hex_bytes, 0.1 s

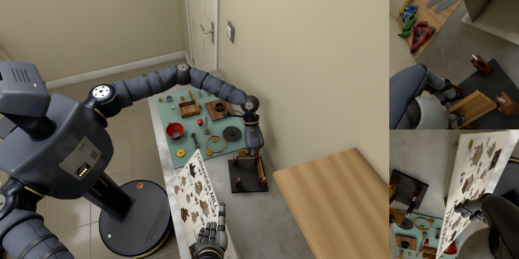R 26 645 146, 17 24 96, -10 97 -23, 96, tips 15 -12 123, 21 106 124, 4 106 125, -13 107 122, -28 104 102. L 184 869 480, 9 100 -3, -2 3 100, 2, tips 15 -38 124, 23 -55 125, 6 -55 125, -10 -43 56, -22 -41 51. Base. Camera 1019, -6 82 57, 100 7 0

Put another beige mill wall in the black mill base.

80080080080080080000080080080080080080080080080080080080080080080080B7F581180A80881AFFF800800800800800800800800800800800800800800800800800800
